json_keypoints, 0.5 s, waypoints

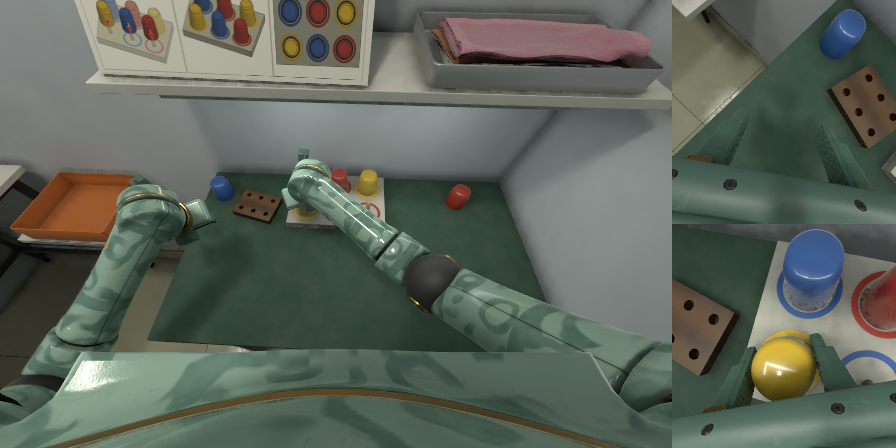R 542 90 58, 47 18 -87, 38 -92 1, 52. L 418 332 119, 44 24 -87, 49 -87 1, 70. Base. Head 0 58. Camera 120 0 605, 53 0 -85, 0 -100 0
{"right": {"points": [486.3, 68.2, 161.7, 528.2, 123.6, 57.3, 556.0, 56.7, 58.1]}, "left": {"points": [365.6, 302.6, 222.7, 440.4, 292.2, 119.1, 396.1, 370.9, 118.6]}, "base": [0.0, 0.0, 0.000], "head": [0.001, 1.012]}

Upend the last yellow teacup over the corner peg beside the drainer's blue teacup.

{"right": {"points": [485.6, 68.5, 158.2, 528.4, 121.9, 53.9, 554.4, 59.2, 54.6]}, "left": {"points": [365.4, 302.4, 222.8, 440.3, 292.1, 119.2, 396.0, 370.8, 118.7]}, "base": [-0.1, 0.1, 0.001]}
